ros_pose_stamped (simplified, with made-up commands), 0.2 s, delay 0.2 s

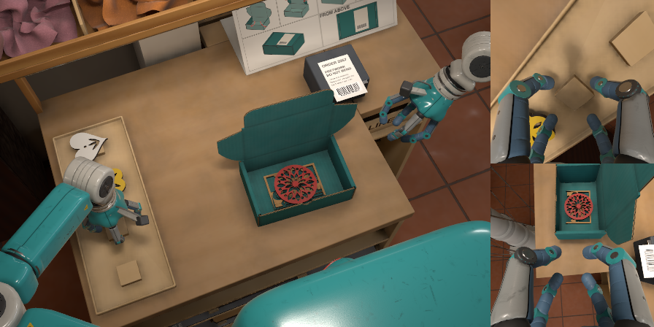R 389 -218 193, 1 57 -82, 67 -62 -42, 40, tips 0 -27 124, 26 0 123, 0 27 123, -26 0 123. L 448 368 47, 0 0 -100, -100 -1 0, 62, tips 0 38 123, 38 0 123, 0 -38 123, -37 0 123. Base. Camera -56 225 1168, 43 -13 -89, -33 -94 -2
right_pose: {position: {x: 0.3891, y: -0.2179, z: 0.1928}, orientation: {x: -0.892, y: -0.339, z: -0.112, w: 0.278}}
right_gripper: {position: 0.0403}
right_thumb: {thumb_x: 0.0000, thumb_y: -0.0270, thumb_z: 0.1235}
right_index: {index_x: 0.0265, index_y: 0.0000, index_z: 0.1232}
right_middle: {middle_x: 0.0000, middle_y: 0.0267, middle_z: 0.1233}
right_ring: {ring_x: -0.0264, ring_y: 0.0000, ring_z: 0.1231}
left_pose: {position: {x: 0.4480, y: 0.3683, z: 0.0470}, orientation: {x: -0.710, y: 0.704, z: 0.000, w: 0.003}}
left_gripper: {position: 0.0621}
left_thumb: {thumb_x: 0.0000, thumb_y: 0.0377, thumb_z: 0.1232}
left_index: {index_x: 0.0378, index_y: 0.0000, index_z: 0.1233}
left_middle: {middle_x: 0.0000, middle_y: -0.0377, middle_z: 0.1234}
left_ring: {ring_x: -0.0374, ring_y: 0.0000, ring_z: 0.1234}
base: {forward: 0.0000, left: 0.0000, turn_left: 0.000}

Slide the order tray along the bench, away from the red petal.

right_gripper: {position: 0.0407}
right_thumb: {thumb_x: 0.0000, thumb_y: -0.0272, thumb_z: 0.1236}
right_index: {index_x: 0.0270, index_y: 0.0000, index_z: 0.1233}
right_middle: {middle_x: 0.0000, middle_y: 0.0269, middle_z: 0.1234}
right_ring: {ring_x: -0.0264, ring_y: 0.0000, ring_z: 0.1233}
left_pose: {position: {x: 0.4525, y: 0.3740, z: 0.0242}, orientation: {x: -0.710, y: 0.704, z: 0.000, w: 0.003}}
left_gripper: {position: 0.0624}
left_thumb: {thumb_x: 0.0000, thumb_y: 0.0374, thumb_z: 0.1234}
left_index: {index_x: 0.0381, index_y: 0.0000, index_z: 0.1234}
left_middle: {middle_x: 0.0000, middle_y: -0.0381, middle_z: 0.1234}
left_ring: {ring_x: -0.0377, ring_y: 0.0000, ring_z: 0.1235}
